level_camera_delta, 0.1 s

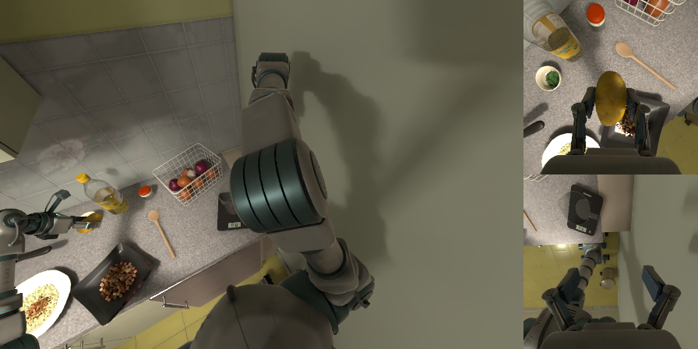R 27 391 437, 0 100 0, 88 0 48, 96. L -641 641 276, 12 90 42, 96 1 -29, 49. Base. Camera 859, 0 79 62, 100 0 0

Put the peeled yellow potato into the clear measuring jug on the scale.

R500500500500500500500 L549501517495500501497 B500500500
